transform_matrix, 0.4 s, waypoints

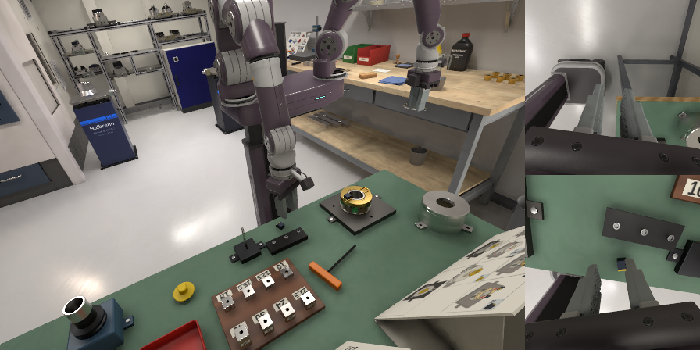R 371 -215 924, 1 1 -100, 36 -93 0, 34. L 295 387 1059, 0 0 -100, 99 -17 0, 24. Base. Camera 874 -486 1420, -78 32 -54, 45 89 -12
right matrix: 0.931 0.365 0.010 0.371 0.365 -0.931 0.008 -0.215 0.012 -0.004 -1.000 0.924; gripper: 0.034
left matrix: 0.168 0.986 -0.005 0.295 0.986 -0.168 -0.002 0.387 -0.003 -0.004 -1.000 1.059; gripper: 0.024
base: 0.000 0.000 0.000

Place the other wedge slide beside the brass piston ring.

right matrix: 0.953 0.303 0.009 0.361 0.303 -0.953 -0.001 -0.229 0.008 0.004 -1.000 0.920
left matrix: 0.174 0.985 -0.001 0.296 0.985 -0.174 0.007 0.388 0.007 -0.002 -1.000 1.059
base: 0.000 0.000 -0.001
